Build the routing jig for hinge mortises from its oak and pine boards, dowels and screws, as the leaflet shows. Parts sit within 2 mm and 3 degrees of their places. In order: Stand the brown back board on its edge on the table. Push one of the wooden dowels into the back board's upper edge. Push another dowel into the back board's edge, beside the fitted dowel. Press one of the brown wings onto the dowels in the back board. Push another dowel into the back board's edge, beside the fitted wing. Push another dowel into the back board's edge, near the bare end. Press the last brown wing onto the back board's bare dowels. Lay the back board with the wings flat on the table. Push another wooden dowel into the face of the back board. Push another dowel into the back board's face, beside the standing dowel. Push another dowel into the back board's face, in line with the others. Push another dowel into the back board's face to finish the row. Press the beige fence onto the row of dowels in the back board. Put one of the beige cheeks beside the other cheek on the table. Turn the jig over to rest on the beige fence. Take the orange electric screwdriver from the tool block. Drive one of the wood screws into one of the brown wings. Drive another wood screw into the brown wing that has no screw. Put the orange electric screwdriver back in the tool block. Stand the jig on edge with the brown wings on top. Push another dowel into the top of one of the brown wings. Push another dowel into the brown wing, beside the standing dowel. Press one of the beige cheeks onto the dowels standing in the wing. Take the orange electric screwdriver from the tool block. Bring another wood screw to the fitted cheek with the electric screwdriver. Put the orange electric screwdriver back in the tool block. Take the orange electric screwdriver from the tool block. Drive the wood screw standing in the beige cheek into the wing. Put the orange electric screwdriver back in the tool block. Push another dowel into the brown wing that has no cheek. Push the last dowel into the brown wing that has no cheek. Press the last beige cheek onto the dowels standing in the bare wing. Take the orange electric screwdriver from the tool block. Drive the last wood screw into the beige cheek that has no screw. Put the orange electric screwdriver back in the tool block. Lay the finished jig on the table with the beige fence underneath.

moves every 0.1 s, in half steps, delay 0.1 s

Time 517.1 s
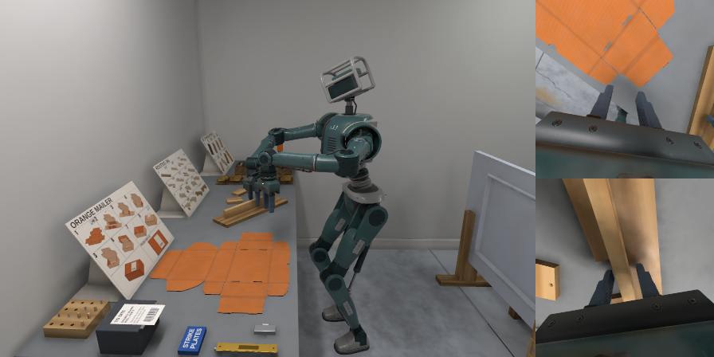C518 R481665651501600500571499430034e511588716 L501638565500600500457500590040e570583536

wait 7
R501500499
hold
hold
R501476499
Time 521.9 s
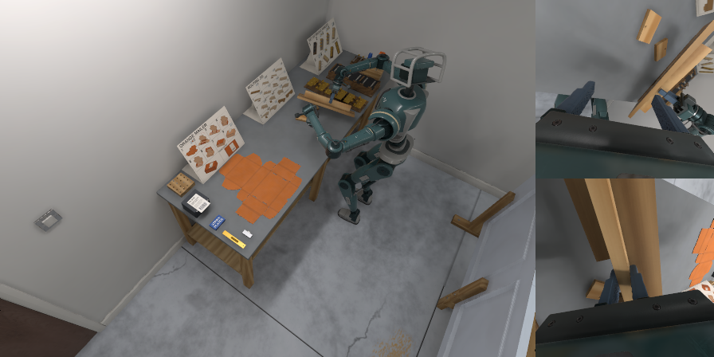C555 R620870667474587457476451416019e709819713 L584855611532581550513444582098e597818515

R537446509447522508500 L564448573548496462500
R534442504447520508500 L561448572548496462500
R531438491445518507500 L561452570546498462500
R526436479445518505500 L558458568546498462500
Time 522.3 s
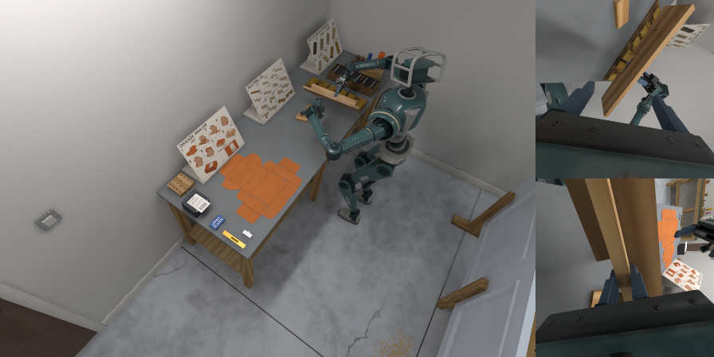C555 R629858669458560432467420450019e726824717 L599843629549543576490416554099e597823516

R515438465444514503500 L551468562541498467500
R507440454444510503500 L541480553533500473500
R498448450444508503500 L530488544521500482500
R495452452446506501500 L524496535511500490500
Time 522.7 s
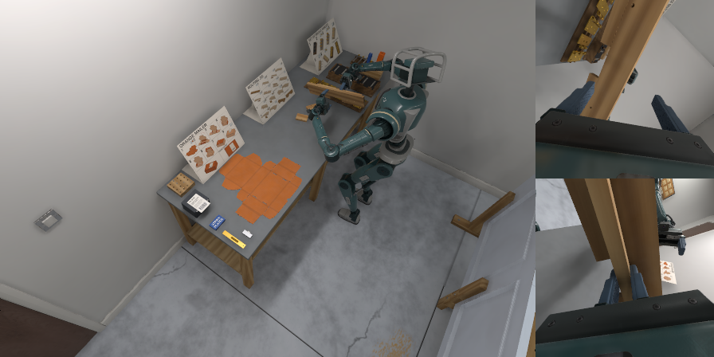C555 R633845663449529419464407489019e735830716 L610836642554507584468409528099e598836523

R495462460456502502500 L514498520505500497500
R495472468468502503500
R498484483483502502500
R500492492493500502500
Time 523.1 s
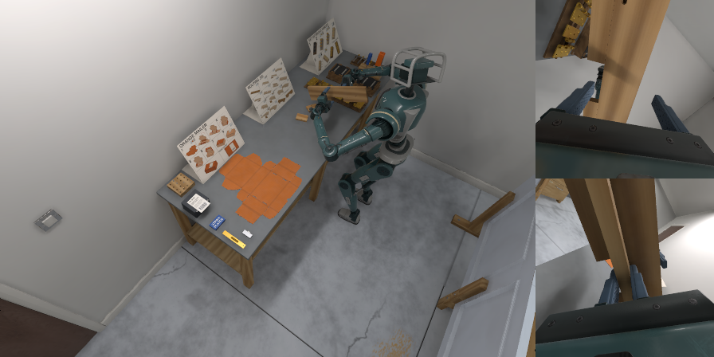C555 R632838655446503416464409520019e735837713 L613836647554500584464409523099e598840528

hold
hold
hold
hold
L500498498
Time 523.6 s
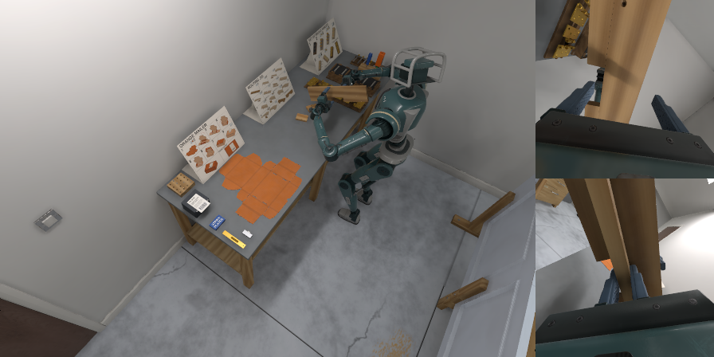C555 R631837654446500416464409523019e735838713 L613836647554500584464409523099e598840528

hold
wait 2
L509506513
L519510525e495502521
L526508537
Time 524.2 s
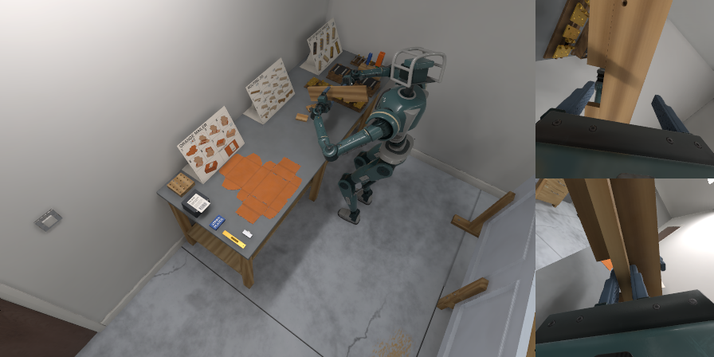C555 R631837654446500416464409523019e735838713 L614837649554500584464409523099e598840528

L527502540
L524502537
L518500529
L511500515
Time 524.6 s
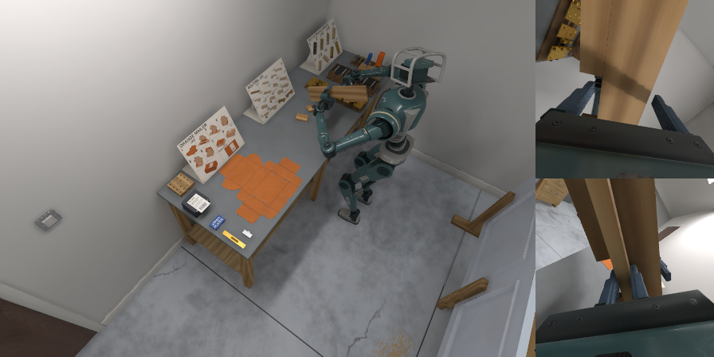C555 R631837654446500416464409523019e735838713 L619837657554500584464409523099e597841535

hold
hold
L502500499500498500460
L502500500500498500460
